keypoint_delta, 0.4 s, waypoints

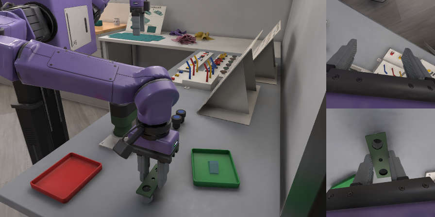R -16 375 392, -1 100 0, -91 -1 41, 34. L -100 155 1022, 0 100 0, 10 0 99, 94. Base. Camera 1269, 1 46 89, 100 -2 0

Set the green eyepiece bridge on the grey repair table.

R500508500496500502506500497 L500500500
